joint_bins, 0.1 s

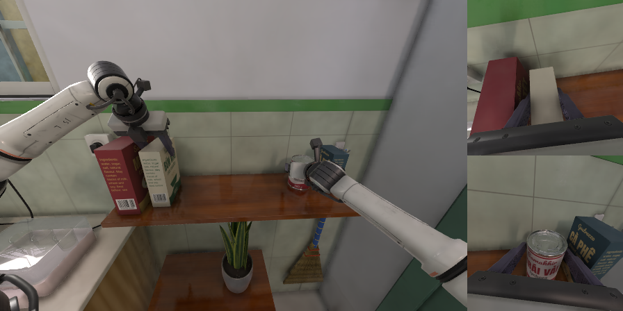R joints 80 -4 -74 55 -155 46 53, 755 127 75, 86 34 -39, 37 -93 0, 99. L joints -15 93 50 114 -105 103 55, 419 525 169, 48 35 -81, 60 -80 0, 59. Torso joints 387. Camera 147 51 371, 76 50 -41, 55 -84 0

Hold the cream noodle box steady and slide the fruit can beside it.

128 128 128 128 128 128 128 155 128 128 128 128 128 128 128 112 128
